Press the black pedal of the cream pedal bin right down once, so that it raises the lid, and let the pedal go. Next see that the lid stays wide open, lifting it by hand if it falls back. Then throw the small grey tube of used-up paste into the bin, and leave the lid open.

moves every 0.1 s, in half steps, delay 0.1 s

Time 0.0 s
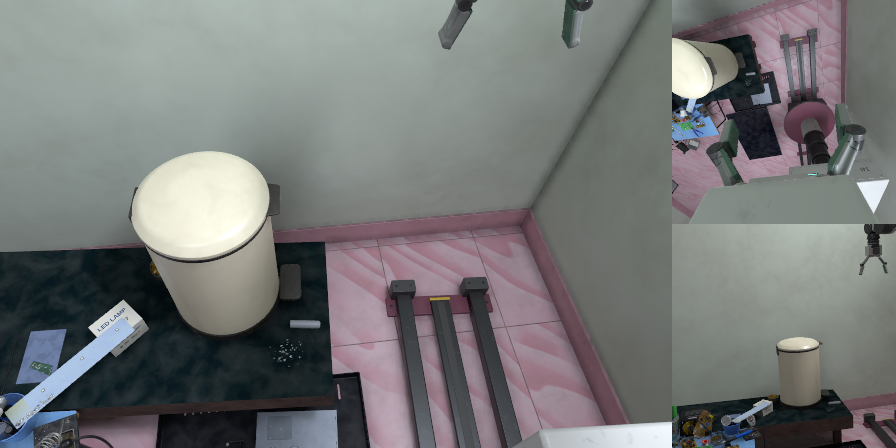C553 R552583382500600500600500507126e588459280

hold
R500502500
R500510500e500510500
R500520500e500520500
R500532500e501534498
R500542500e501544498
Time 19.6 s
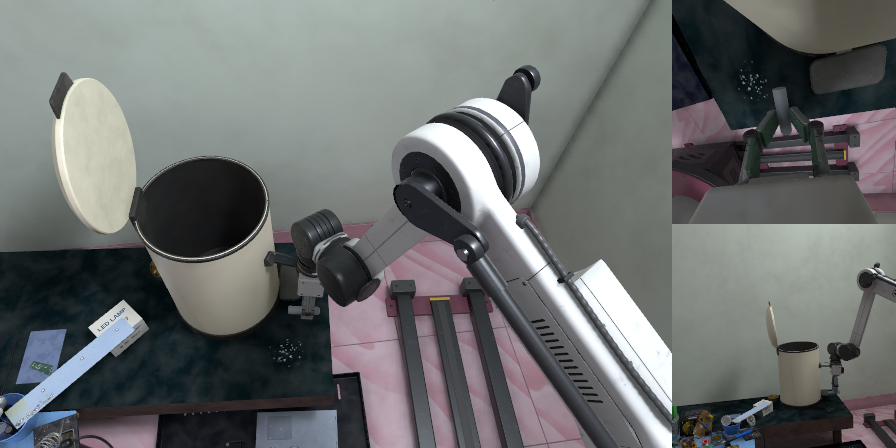C553 R491743375492599487501514599017e534585335

R492366512
R492366512
R492366514
R492366514
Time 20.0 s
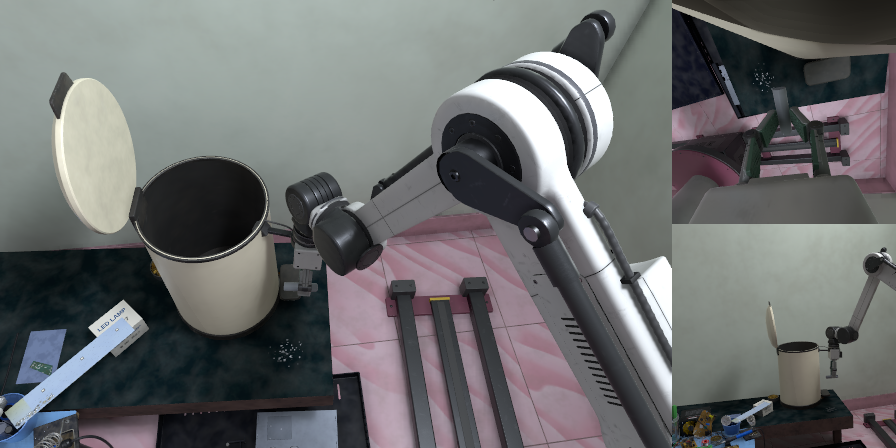C553 R490720377492599486501514599017e540568327

R492366514
R492366512
R492366512
R490368514
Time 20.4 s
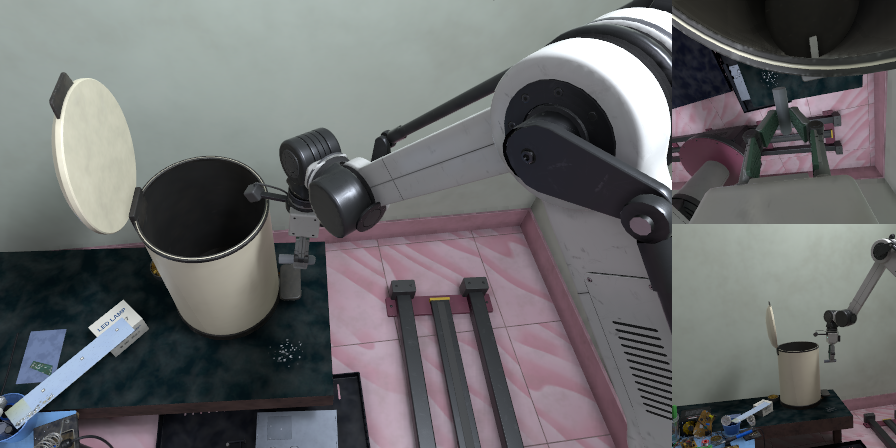C553 R489697379492599486501514599017e547553319

R478372519
R463382527502500499500
R435408540507500496500
R411440552510500494500
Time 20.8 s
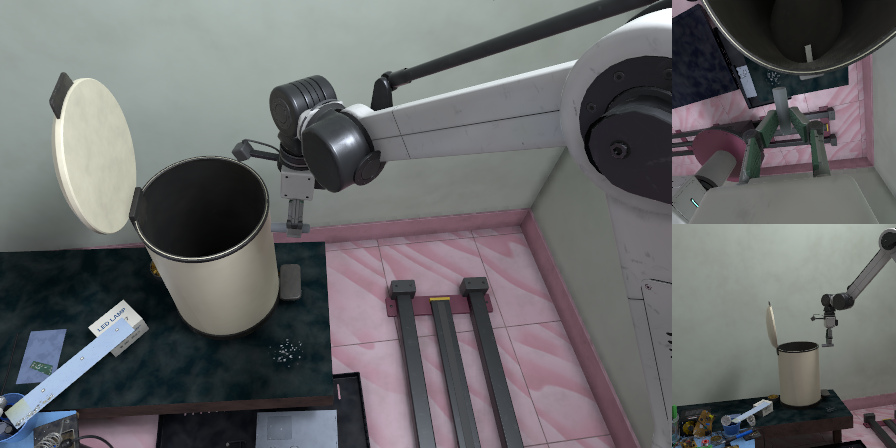C553 R485674382492599487501513599017e553544311

R391476557512500493500
R383506554514500494500
R386540545514500494500
R391566532512500495500
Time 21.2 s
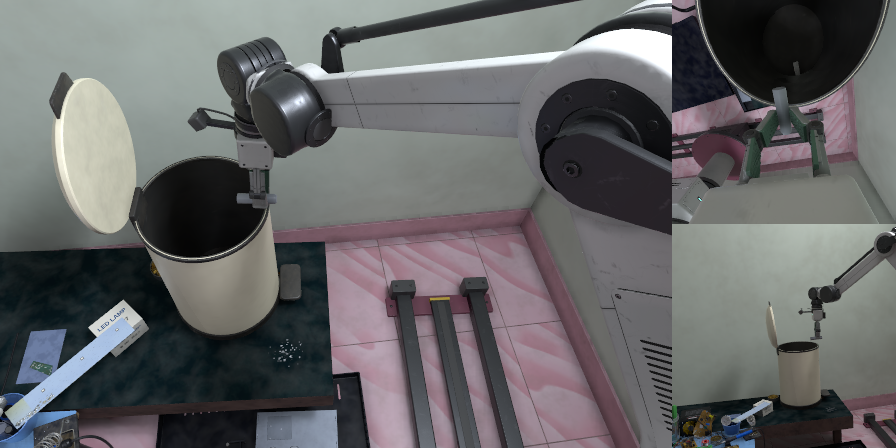C553 R469667391496600492501508600017e545549312

R405586519509500496500
R421588509507500496500
R443574503
R462552502
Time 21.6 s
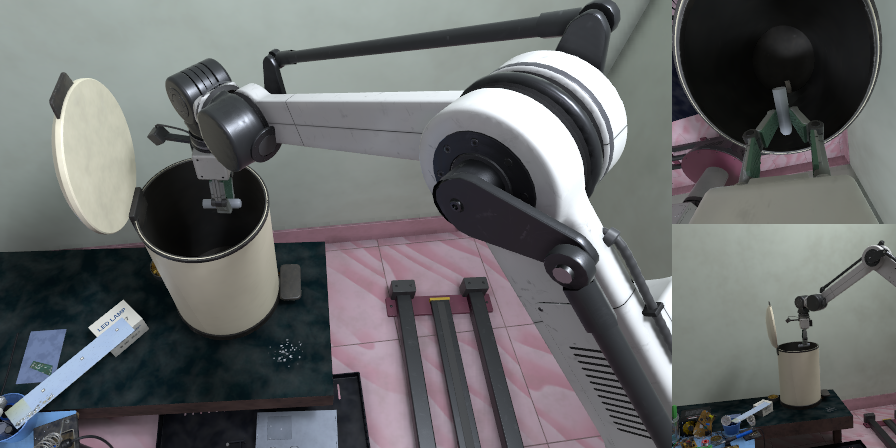C553 R452680395500600498501502600017e533563317

R481526501502500501500
hold
R498502499
hold
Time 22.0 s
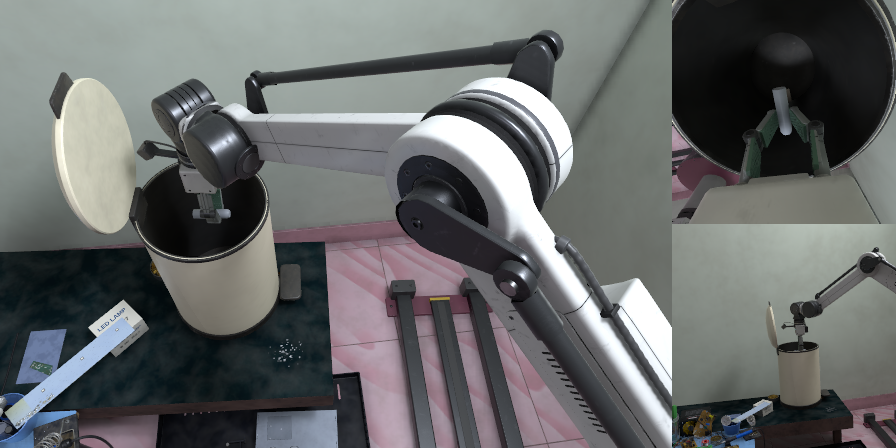C553 R447686395500600500501500600017e529569318

hold
R500500500500500500532
hold
hold
hold
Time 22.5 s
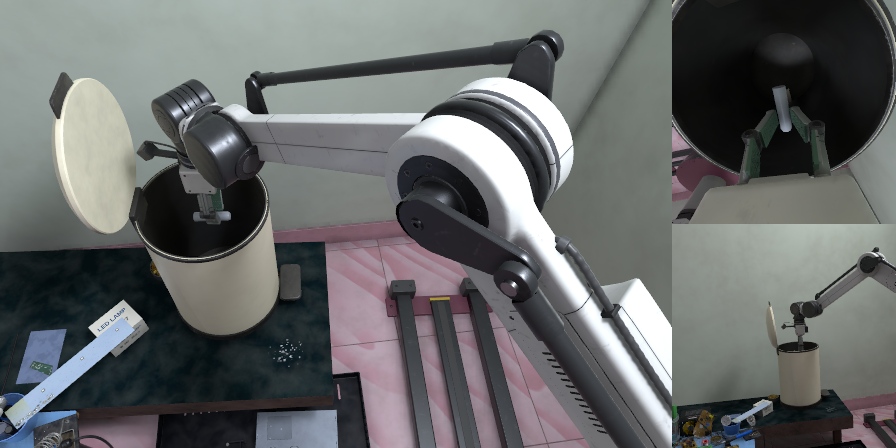C553 R447686395500600500501500600026e529569318

hold
hold
R500494500500500500510
R502480501
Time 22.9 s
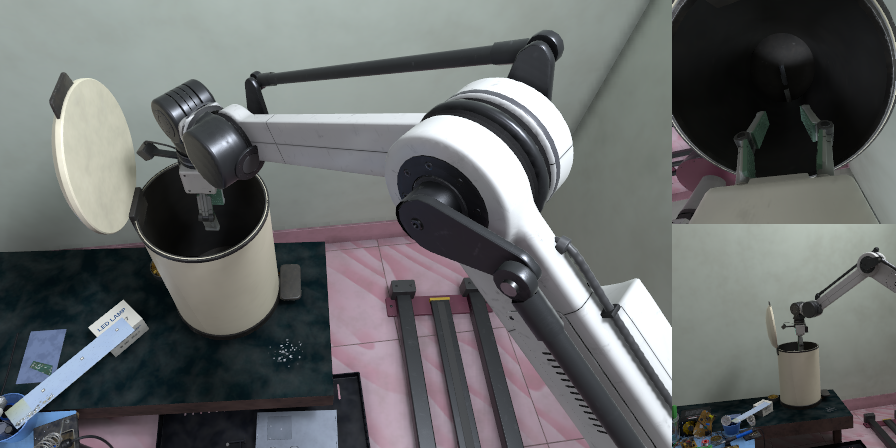C553 R447686395500600500501500600050e529569318

R502456501
R504424499
R506398500
R511378499
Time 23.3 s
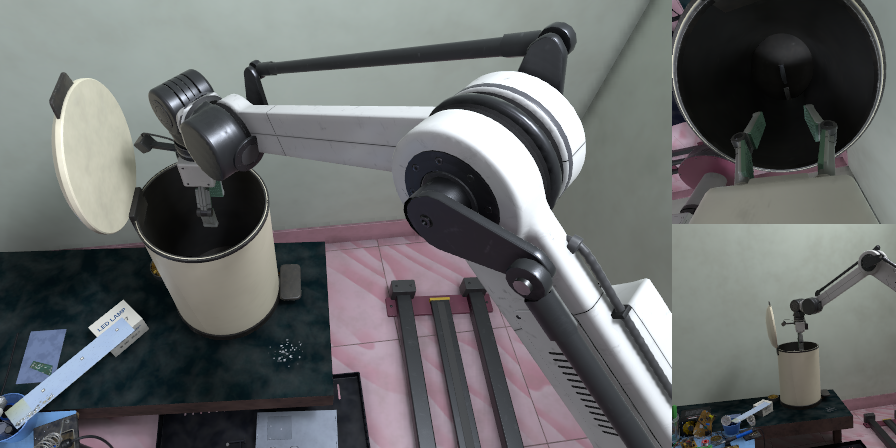C553 R447680395500600500501500600060e530566317

R514376502
R520378502
R520398502
R518424501
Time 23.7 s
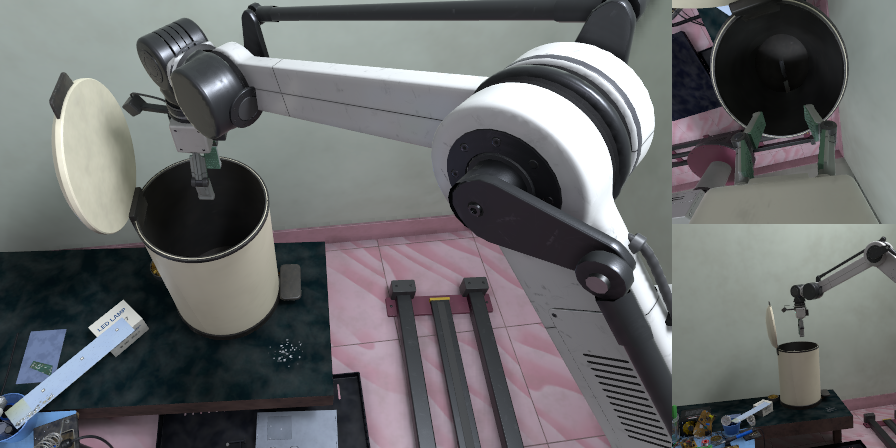C553 R450659395500600500501500600060e536557313

R512456501
R506480502
R502494501
hold
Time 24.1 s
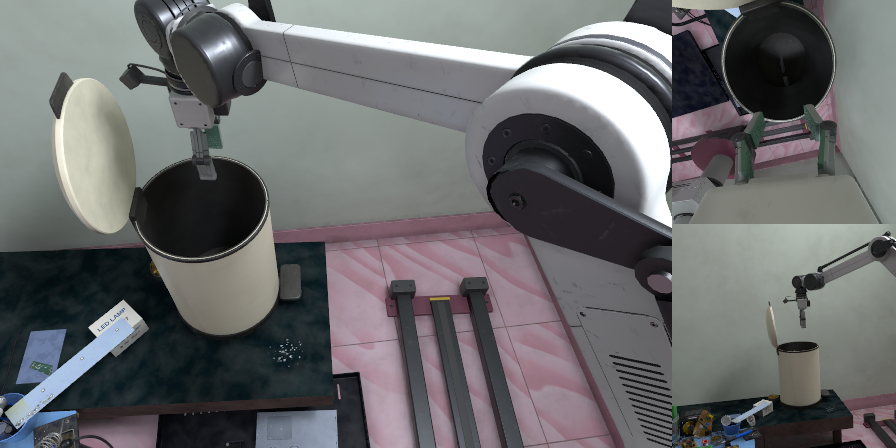C553 R452649395500600500501500600060e539552310

hold
hold
hold
hold
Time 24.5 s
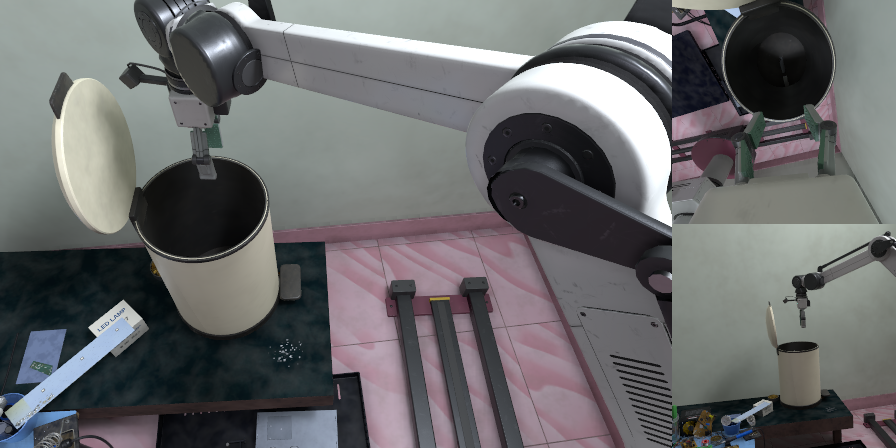C553 R452649395500600500501500600060e539552310

hold
hold
hold
hold
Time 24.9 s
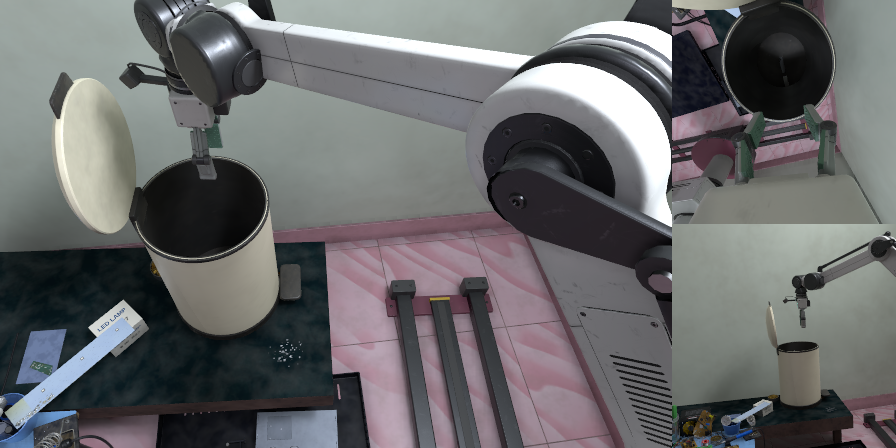C553 R452649395500600500501500600060e539552310

done
